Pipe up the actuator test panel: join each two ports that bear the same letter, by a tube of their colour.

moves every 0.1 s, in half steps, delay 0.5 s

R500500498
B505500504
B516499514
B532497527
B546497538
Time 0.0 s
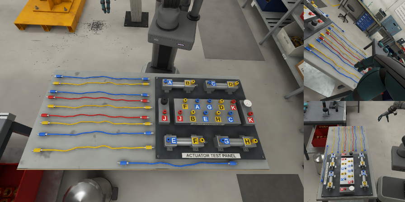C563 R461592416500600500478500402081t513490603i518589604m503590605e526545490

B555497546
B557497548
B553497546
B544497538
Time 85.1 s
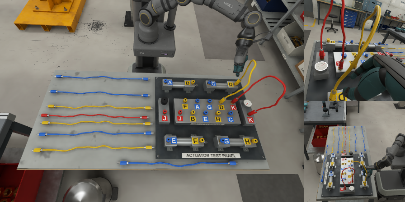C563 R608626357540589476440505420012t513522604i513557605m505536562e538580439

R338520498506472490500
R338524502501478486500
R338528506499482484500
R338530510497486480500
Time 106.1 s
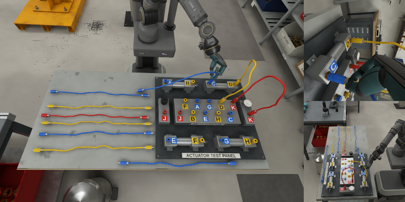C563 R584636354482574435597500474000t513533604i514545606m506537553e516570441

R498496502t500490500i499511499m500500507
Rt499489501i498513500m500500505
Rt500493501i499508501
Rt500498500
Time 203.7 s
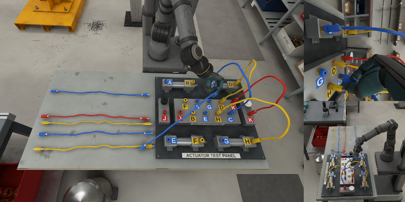C563 R579630329523577440595494529002t516529604i514549605m505538553e524566416

R463548481500510500500
R484538493
hold
hold
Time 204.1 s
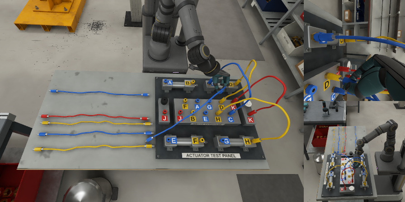C563 R586631332526576440594495534002t516529604i514549605m505538553e525566417

hold
Rt499527488
hold
hold
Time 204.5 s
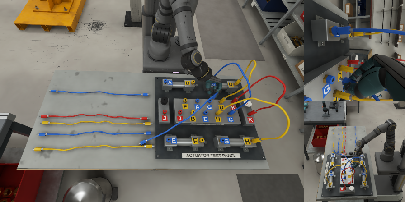C563 R580638329522576439596495529002t516529604i514549605m505538553e524566414

R498500498
hold
hold
R498498498
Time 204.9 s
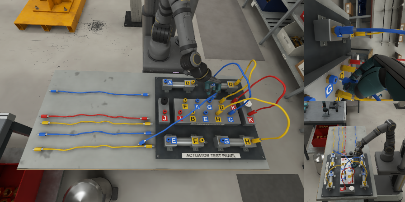C563 R580638329522576439596495529002t515529604i514549605m505538553e524566414

hold
hold
hold
R500502500500500506500
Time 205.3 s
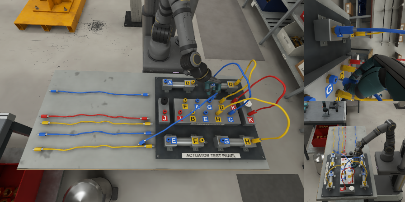C563 R580639329522576439596495529002t514528604i514549605m505538553e524566414

R500506500498500510500
R500508500498500510500
R500506500
R500506500
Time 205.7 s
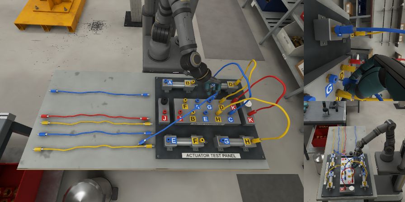C563 R580638329522576439596495529002t513528604i514549605m505538553e524566414

R500506500
R498508500
R498510500
R498508500
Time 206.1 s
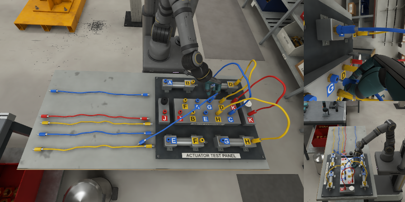C563 R580639329519576438596500528002t513528604i514549605m505538553e524566414

hold
R498504498
hold
hold
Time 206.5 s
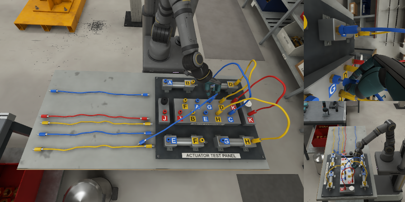C563 R580641329518577438596500529002t513528604i514549605m505538553e524566413

Rt504527487
hold
hold
hold
